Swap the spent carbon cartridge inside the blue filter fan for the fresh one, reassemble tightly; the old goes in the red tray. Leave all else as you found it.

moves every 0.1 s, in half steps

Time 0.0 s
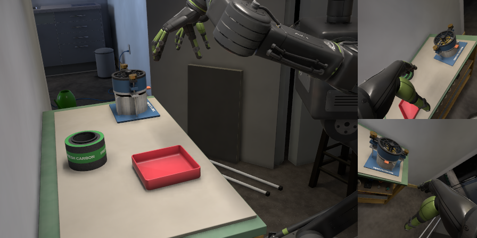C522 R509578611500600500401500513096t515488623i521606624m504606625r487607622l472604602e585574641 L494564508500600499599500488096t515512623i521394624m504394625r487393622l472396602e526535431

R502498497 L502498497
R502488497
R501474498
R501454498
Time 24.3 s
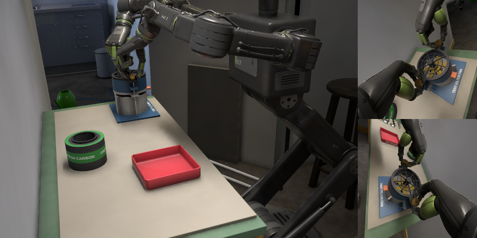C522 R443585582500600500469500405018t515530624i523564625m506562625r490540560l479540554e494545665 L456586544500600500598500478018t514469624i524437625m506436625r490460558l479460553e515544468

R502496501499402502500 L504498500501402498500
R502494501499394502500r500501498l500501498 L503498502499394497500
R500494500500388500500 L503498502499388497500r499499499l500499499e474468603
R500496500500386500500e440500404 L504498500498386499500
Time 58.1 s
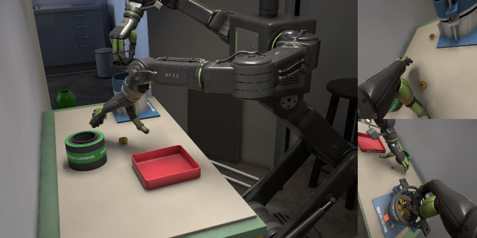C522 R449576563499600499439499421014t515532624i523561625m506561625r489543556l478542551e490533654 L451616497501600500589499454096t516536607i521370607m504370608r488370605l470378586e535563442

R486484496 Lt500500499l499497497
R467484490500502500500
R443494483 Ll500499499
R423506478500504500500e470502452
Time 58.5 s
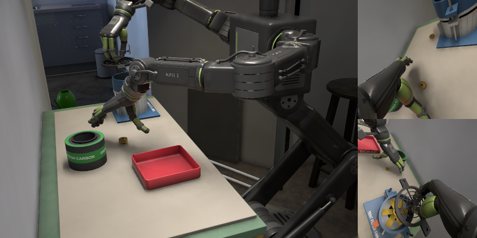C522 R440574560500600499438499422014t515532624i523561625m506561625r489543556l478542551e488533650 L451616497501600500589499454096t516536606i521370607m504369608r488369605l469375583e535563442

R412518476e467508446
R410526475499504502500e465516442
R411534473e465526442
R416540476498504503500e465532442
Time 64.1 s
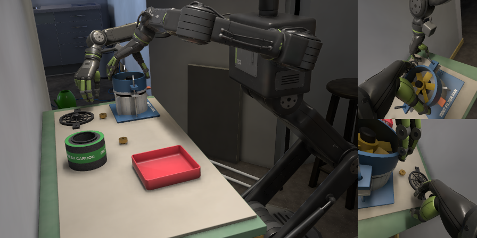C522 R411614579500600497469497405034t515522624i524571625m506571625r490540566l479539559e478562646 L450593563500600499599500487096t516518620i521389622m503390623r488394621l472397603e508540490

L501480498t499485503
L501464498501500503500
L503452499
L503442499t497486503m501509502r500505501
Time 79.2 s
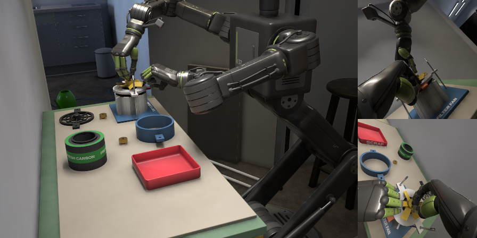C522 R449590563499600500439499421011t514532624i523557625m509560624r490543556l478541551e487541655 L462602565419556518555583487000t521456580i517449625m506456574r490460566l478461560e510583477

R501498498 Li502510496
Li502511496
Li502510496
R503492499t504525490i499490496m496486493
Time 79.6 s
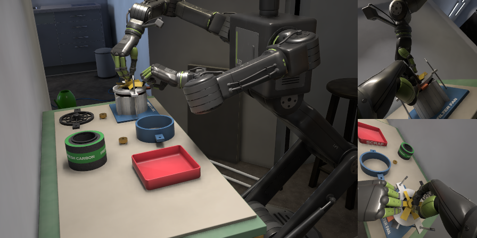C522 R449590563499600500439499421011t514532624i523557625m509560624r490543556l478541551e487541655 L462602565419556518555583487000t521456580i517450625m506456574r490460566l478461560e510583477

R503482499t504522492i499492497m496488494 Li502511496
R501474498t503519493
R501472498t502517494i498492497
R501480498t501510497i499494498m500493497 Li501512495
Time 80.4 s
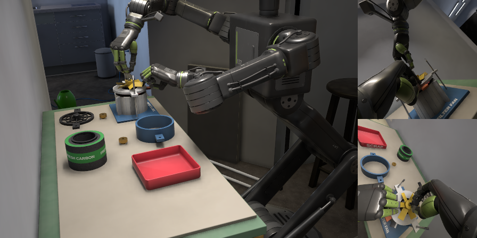C522 R449585563499600500439500421013t515531624i523558625m507560624r490543556l478541551e488540655 L462602565419556518555583487000t521456580i517451625m506456574r490460566l478461560e510583477

R492496502500496500500t500510497 L503502499
R474496508500490500500 L503488499i502513495
R451498515498482499500e496512500 L505474499
R430500524498472499500 L509464496i502510496
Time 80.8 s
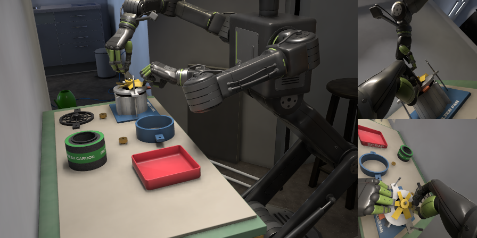C522 R443585565500600499445499417013t515531624i523559626m506560625r490543556l478541551e487541655 L462599565420557518556582487000t521456580i518458622m506456574r490460566l478461560e510581477

R421508528498466499500 L524458491i501504498e499478495
R422524526498464499500t500512497i500495498m500493497 L541460485i500499501e500476488
R430540524500466500500t500513496i500494498 L548468482i499497501
R441552521500466500500t501514496i499494498 L539478481498502496500i499496502
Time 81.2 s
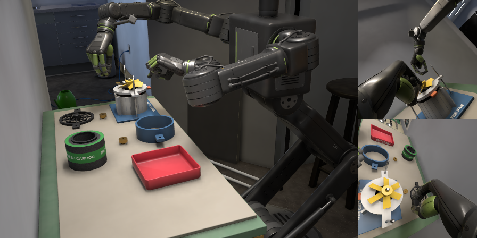C522 R426590571502600499467499406012t514531624i524558625m506560625r490543556l478541551e482549650 L469592562420557518556582487000t521456580i518456623m506456574r490460566l478461560e510577474

R453566516500466500500 L526486480497506489500
R465580512500466500500 L518492473493510480500i500498501
R477586507500466500500 L518494466492512474500i499497501
R489584503500466500500e481544461 L520494463491514469500e532448438
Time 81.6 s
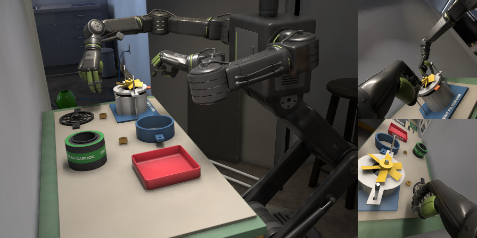C522 R418607574503600499492500400012t514531624i523558625m506560625r490543556l478541551e476560642 L473590557430568520565573479000t521456580i517453624m506456574r490460566l478461560e514572466

R497570501500474500500e488534470 L521494461490516466500i500499500e538442439
R502552501t501512497i499495499e495526485 L521494461489516468500e544442445
R504536500t501510497i500496499m500494497 L520496463486516469500
R503524499 L521494464486516469500
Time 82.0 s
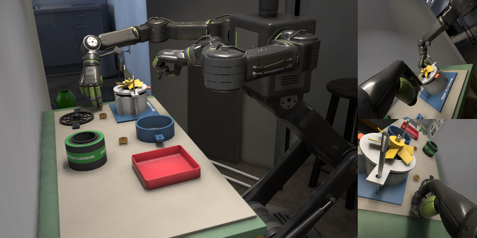C522 R417620575503600500503500400013t514531624i523558626m506560625r490543556l478541551e474566638 L478591549451585520577553465000t521456580i518454624m506456574r490460566l478461560e523560454

R503512499 L520494463486516469500
L518496462484516468500
L519498465484516468500i500498501
Rt501513496 L519498465483516469500
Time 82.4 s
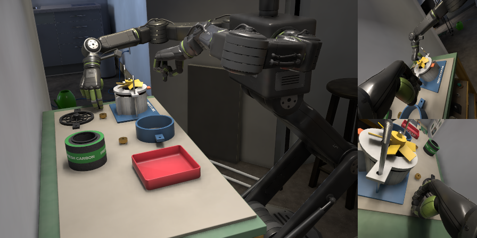C522 R417621575503600500503500400013t514531624i524558625m506559624r490543556l478541551e474566638 L483590541474596514582530451000t521456580i518454624m506456574r490460566l478461560e532549447

Rt501514496i499495498m500493497 L519498465482514471500
Rt501515496 L518498466481514473500i499499500
Rt501512497i499496499 L516498472484512476500
Rt501514496i499496498m499493497 L514498480488510481500
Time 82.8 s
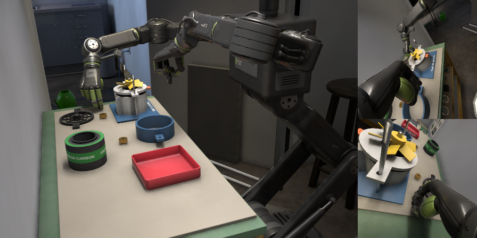C522 R417621575503600500503500400012t514531624i524558625m507560624r490543556l478541551e474566638 L487590534494600504580507441000t521456580i517454624m506456574r490460566l478461560e536543445

Rt502514496i499495498 L510498487493506489500
hold
hold
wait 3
L502500501
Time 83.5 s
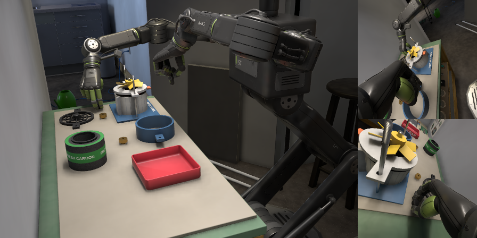C522 R417621575503600500503500400012t514531624i524558625m506559624r490543556l478541551e474566638 L488590532499600500579501439000t521456580i518454624m506456574r490460566l478461560e536542446

hold
hold
hold
Rt501507498i499498499m500496498
R501498498t500501500i500499500m500499500
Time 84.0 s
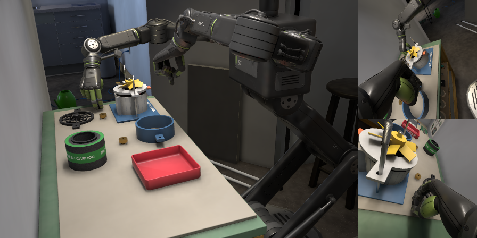C522 R417621575503600500503500400013t514531624i524558625m506560624r490543556l478541551e474566638 L488590532499600500579501439000t521456580i518454624m506456574r490460566l478461560e536542446

Rt500498500i500502500m500502500
Rt500496500i500504500m500504500
R502498501t500491500i500511500m500509500r500499502l500499501
Rt500490500i500511500m500509500r500500504l501497503
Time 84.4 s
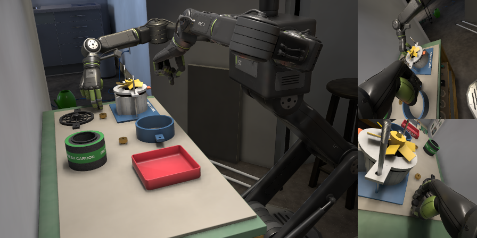C522 R417621574503600500503500400022t515527624i524564625m506565625r490543557l478541551e474566638 L488590532499600500579501439000t521456580i518454624m506456574r490460566l478461560e536542446

Rt500491500i500507500m500506500r500499504l501498505
hold
Rt500499500m500500501r500497504
R503496499t501503500m500501501r500498506l500500504
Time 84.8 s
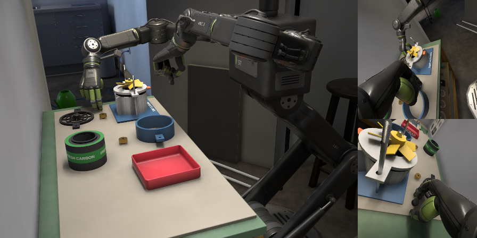C522 R417621575503600500503500400036t515519624i524570625m506570625r490541561l479539556e474566638 L488590532499600500579501439000t521456580i518454624m506456574r490460566l478461560e536542446

R503490499t501509499i499497500m500499500r500499504l500500503
R503482499t501514498i499495499m500496499r500501499l500501499
R503474499t501514497i499494499m500494498r500500497l501501497
R503472499t500496501i500503500m500502500r500500501l501500501
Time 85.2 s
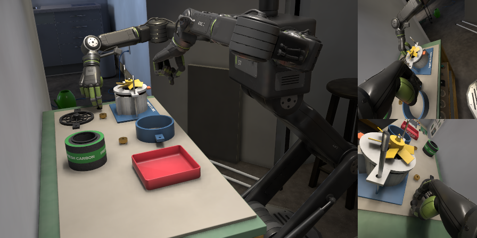C522 R417618575503600500503500400018t516533622i523566624m506566624r490541563l478540557e475565638 L488590532499600500579501439000t521456580i518454624m506456574r490460566l478461560e536542446

R503476499t499491502m500504501r500500502l500500502
Rr500500502l500500502
Rr500500501l500500501
hold
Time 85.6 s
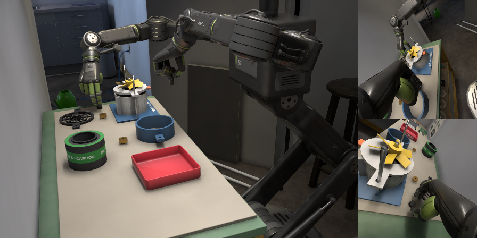C522 R417616575503600500503500400031t515524624i523570625m506570625r490540566l478539559e475564638 L488590532499600500579501439000t521456580i518454624m506456574r490460566l478461560e536542446

Rt500499500
Rt500498500i500502501
Rt500491502i499510503m499492496
Rt500481502i496518502m499481479
Rt501472499i494527498m500475461
Rt501477498i495524497m500484460
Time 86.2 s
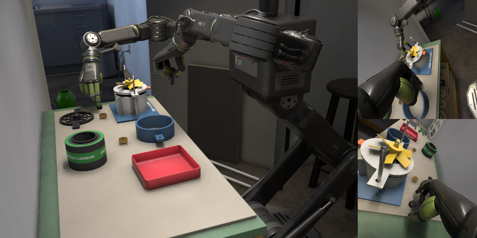C522 R417616575503600500503500400050t515504626i520591627m505549601r490540566l478539559e475564638 L488590532499600500579501439000t521456580i518454624m506456574r490460566l478461560e536542446

Rt501484497i496514497m501496477
Rt500492498m501498491
Ri498502500m500500495
hold
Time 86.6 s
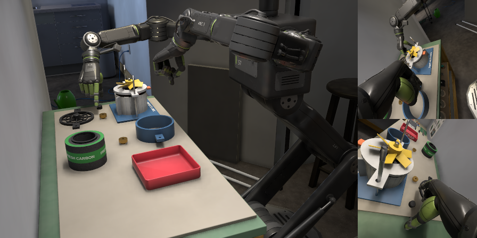C522 R417616575503600500503500400071t515488623i516605624m506543577r490540566l478539559e475564638 L488590532499600500579501439000t521456580i518454624m506456574r490460566l478461560e536542446

hold
R503484499500506500500t500516501i500489501
R503468499502514501500i500488501
R504452500501522503500t500514500i500487500
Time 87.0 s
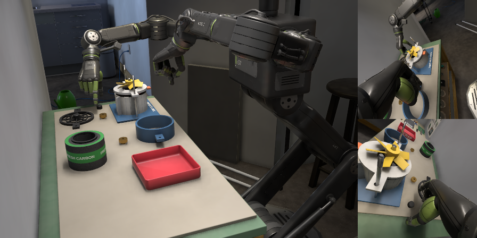C522 R417613575503600500498500400053t515501624i515595625m506544574r490540566l478539559e475563640 L488590532499600500579501439000t521456580i518454624m506456574r490460566l478461560e536542446

R508440498499530502500t500512500i500488500e515462530
R512432495500534500500t499513500i500487500e519454530
R517430494502536501500t500508500i500489500
R524434491502536501500t500504500i500495500
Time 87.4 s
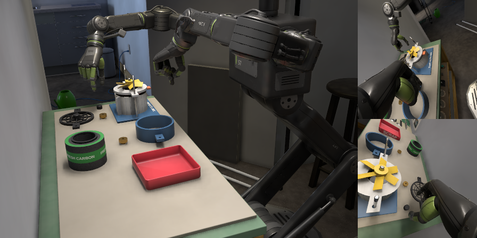C522 R419599574502600499474500403032t515515624i515579625m506544574r490540566l478539559e479554646 L488590532499600500579501439000t521456580i518454624m506456574r490460566l478461560e536542446

R529438490500536500500t500499500i500499500
R540444487500536500500t500507499i500493499m500500499r500500499
R550452483502538501500t500502500i500498500m501500500r500500501
R556462480502538501500t501509499i501491499m500500499r500500499e525454517
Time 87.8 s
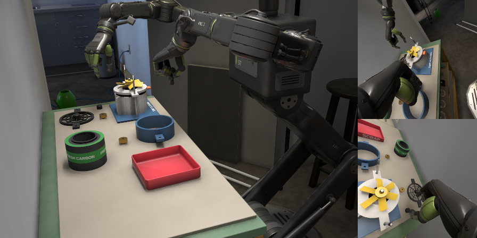C522 R427588571501600499449500414025t515519624i515574625m506544574r490540566l478539559e484545652 L488590532499600500579501439000t521456580i518454624m506456574r490460566l478461560e536542446

R563474477500536500500t500498501i500502501m500500501r500500501
R565484476500536500500
R565490476500536500500
R562498478502536501500
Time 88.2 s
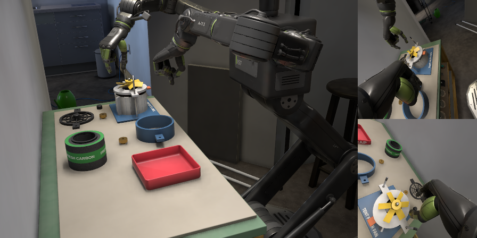C522 R440584566500600499428499430027t515517625i515576626m506544575r490540566l478539559e488537654 L488590532499600500579501439000t521456580i518454624m506456574r490460566l478461560e536542446

R558508481502534501500
R539516486500526500500
R520518493500516500500
R508512498500508500500
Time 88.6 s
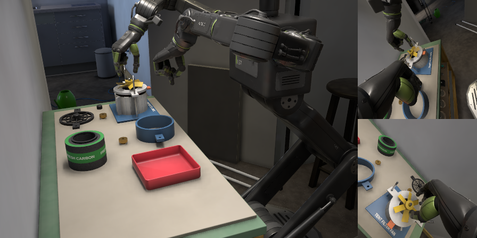C522 R449587563499600500416499445028t515517625i515576626m506544575r490540567l478539559e488534652 L488590532499600500579501439000t521456580i518454624m506456574r490460566l478461560e536542446

hold
hold
hold
R503508499
R503520499501500498500
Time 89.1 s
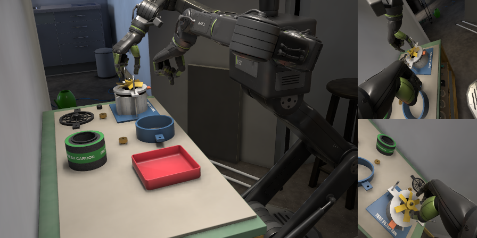C522 R449589563499600500416499446028t515517625i515576626m506544575r490540567l478539559e488534651 L488590532499600500579501439000t521456580i518454624m506456574r490460566l478461560e536542446

R503528499
R503528499t500506500i500494500e495506497
R503522499e498502499
R503516499t500506500i500493500
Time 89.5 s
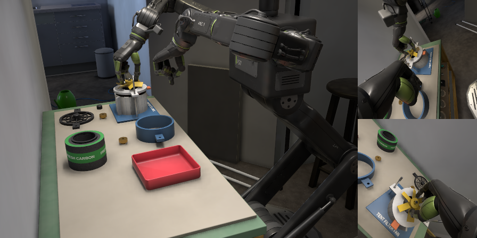C522 R449595563500600500416500446022t515521625i515572626m506544575r490540567l478539559e487536651 L488591532499600500579501439000t521456580i518454624m506456574r490460566l478461560e536542446

Rt500506500i500493500
R502502501i500493499
Rt499506499i500492499
Rt499501499i500495499
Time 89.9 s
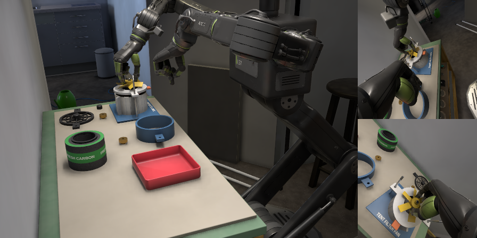C522 R449595563500600500416500446016t516524625i515566626m506544575r490540567l478539559e487536651 L488590532499600500579501439000t521456580i518454624m506456574r490460566l478461560e536542446

Rt500510498i501491498m500500499r500500499
Rm500500497r500500497l501500499
Ri501493498l501500498
Rt500510498m500500498
Rt500511498i501492498m500500498r500501498l500500498
R502502501t500512497i501490498m500500498
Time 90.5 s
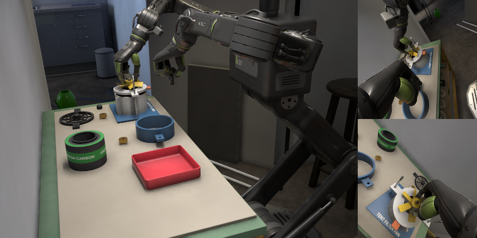C522 R449595563500600500416500446014t516525625i515565625m506544571r490541563l479539557e487536651 L488590532499600500579501439000t521456580i518454624m506456574r490460566l478461560e536543446

R502496501t501513497m500500498r500501498
R502488501t501514497i502488497m500500498l500501499
R502488501t501515496i502486496m500500498r500500498
Rt501516496i503484495m500500498r500500498l500501498
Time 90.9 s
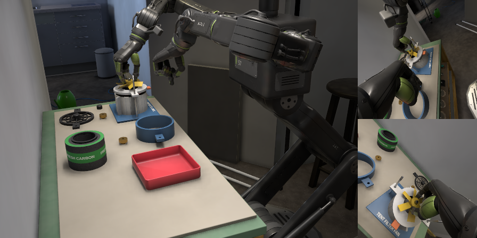C522 R449595563500600500416501446013t516527625i515565626m506544568r490541561l478540555e487536651 L488591532500600500579501439000t521456580i518454624m506456574r490460566l478461560e536543446

Rt500517495i502483495m500500498
Rt501518495i503482494r500501498
R503492499500494500500t501519495i503481494m500500499
R503492499500466500500t501521494i504480493m500500499
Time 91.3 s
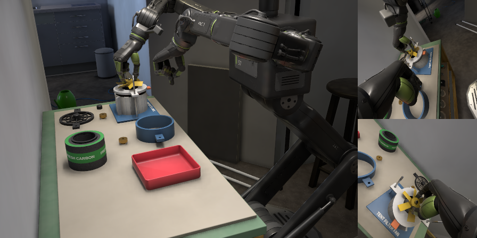C522 R449594563500600500418501442012t516527625i515565626m506544567r490542559l478541554e487536651 L488590532499600500579501439000t521456580i518454624m506456574r490460566l478461560e536542446

R503492499498438499500i503479492l501500499
R503492499498422499500t501522493i503478492m500500499
R503492499497420501500t501523492i503477491r500500499e490550513
R503494499497420501500t501525492i504476491m500500499e479564499
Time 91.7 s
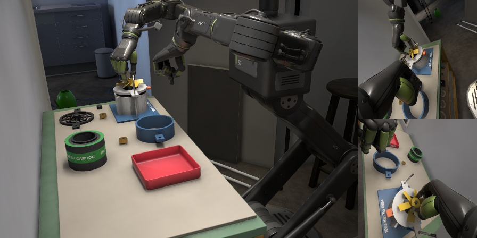C522 R449594563500600500461500408012t516527625i515565626m506544566r490542558l479541553e487544655 L488590532499600500579501439000t521456580i518454624m506456574r490460566l478461560e536542446

R503494499499462502500t501526491i504475490l500501499e483556497
R503496499502528501500t501527491i505474490m500500499r500501499
R502496501502572501500t501528490i505473489m500501499
R502494501502584501500t502525491i504475490m500501498r499501499l500500499
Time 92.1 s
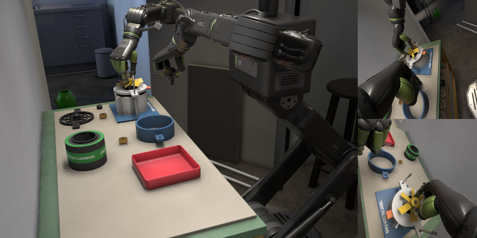C522 R449594563500600500441500419011t513528624i520565626m506545564r490543557l479542552e486549656 L488590532499600500579501439000t521456580i518454624m506456574r490460566l478461560e536542446

R503494499502586501500t504528490i500472488r499500499
R503494499502594501500t506529489i501470487e479482460
R502494501502602501500t506529489i504471488r500500499
R500494500499552502500i504471488
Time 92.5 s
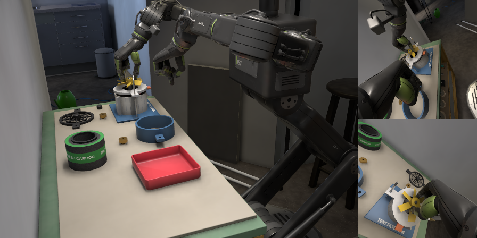C522 R449593563500600500404500472012t515528625i515564626m507545563r490543556l478541551e482544648 L488590532499600500579501439000t521456580i518454624m506456574r490460566l478461560e536542446

R500494500499468502500t504525491i504475490
R502494501500438500500t504529489i505473489 L503498502
R502496501498464499500t502530489i505472489
Ri505472488
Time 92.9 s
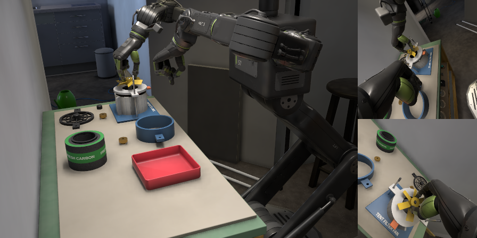C522 R449593564500600500416500446012t518528625i517565626m507545563r490543556l478541551e484547652 L488590532499600500579501439000t521456580i518454624m506456574r490460566l478461560e536542446

R504496498t500529489
hold
R504496498500476500500e506500510
R504496498500440500500
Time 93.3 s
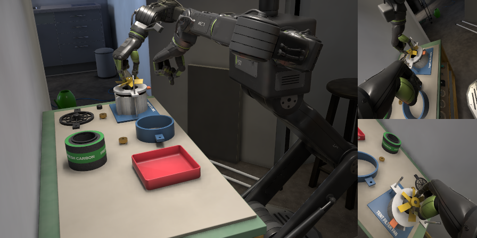C522 R449593563500600500423501436012t516528625i519565626m507545563r490543556l478541551e484547653 L488590532499600500579501439000t521456580i518454624m506456574r490460566l478461560e536542446

R502494497498418499500
R502494497498412499500t504528490
R502492497497414501500t504522493i500478492m500500499
R502492497499464502500t505524492i501475490e493522496
